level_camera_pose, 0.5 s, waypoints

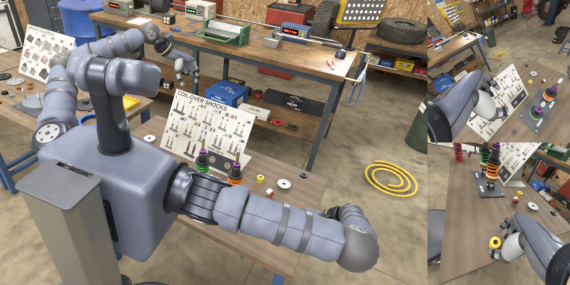R 342 878 663, -34 93 -15, -38 1 92, 28, tips 15 17 124, 16 76 125, 7 43 74, -10 40 66, -21 39 60. L -66 505 1065, 24 92 -32, -80 1 -60, 28, tips 15 -17 124, 15 -77 125, 6 -43 74, -10 -40 66, -21 -39 59. Base. Camera 1687, 3 60 80, 100 -5 0
R585720416466593485462501592028t500500500i500500500m500500500r500500500l500500500 L483626516524592468420501440028t500500500i500500500m500500500r500500500l500500500 B500500500

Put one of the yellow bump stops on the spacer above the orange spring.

R586726416465593485462500592021t500504500i500496500m500500499 L483626516524592468420501440029m500499499
